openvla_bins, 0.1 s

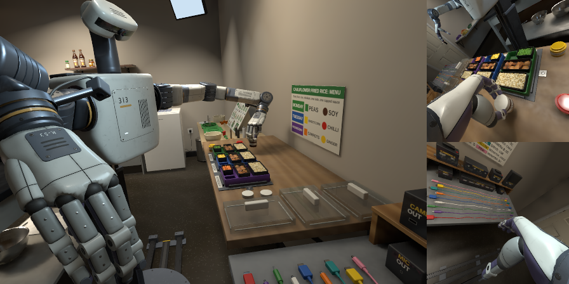R -129 115 254, 7 96 27, 83 9 -55, 96, tips 15 -12 123, 21 106 124, 4 106 125, -13 107 122, -28 104 102. L 216 -21 1202, 4 96 27, 62 -24 75, 32, tips 15 -22 124, 24 -70 125, 6 -69 125, -10 -43 56, -22 -41 51. Base. Camera 400, -7 -96 -27

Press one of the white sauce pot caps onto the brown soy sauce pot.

128 128 128 128 128 128 255 128 128 128 128 128 128 128 128 128 128 128 128 128 128 128 118 121 122 128 128 128 46 127 131 130 128 126 129 128 126 129 128 128 128 128 128 128 128 128 128
